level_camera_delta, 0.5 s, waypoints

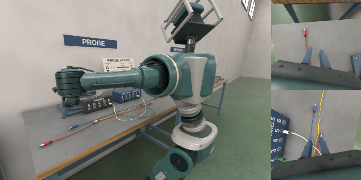R 130 327 1123, 16 92 36, 92 0 -40, 26. L -389 320 640, -40 90 -16, -41 -1 91, 26. Base. Camera 436, 0 26 97, 100 -1 0

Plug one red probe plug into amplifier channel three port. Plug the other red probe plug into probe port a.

R513534483500533500500 L453533420499465500500 B500500500
